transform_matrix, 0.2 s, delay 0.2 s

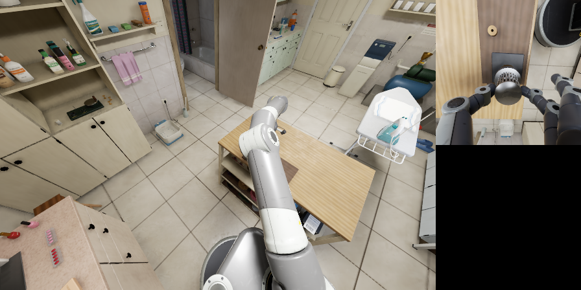R 679 343 202, -2 1 -100, -99 13 2, 46, tips 0 -36 176, 30 94 176, 0 33 178, -30 95 176. Base. Camera 0 202 941, 49 37 -78, 60 -80 0
matrix: -0.125 -0.992 -0.021 0.679 -0.992 0.125 0.013 0.343 -0.010 0.023 -1.000 0.202; gripper: 0.046; thumb: 0.000 -0.036 0.176; index: 0.030 0.094 0.176; middle: 0.000 0.033 0.178; ring: -0.030 0.095 0.176
base: 0.000 0.000 0.000

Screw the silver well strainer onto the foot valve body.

matrix: -0.103 -0.994 -0.027 0.679 -0.995 0.103 0.008 0.343 -0.005 0.028 -1.000 0.201; gripper: 0.033; index: 0.030 0.095 0.176
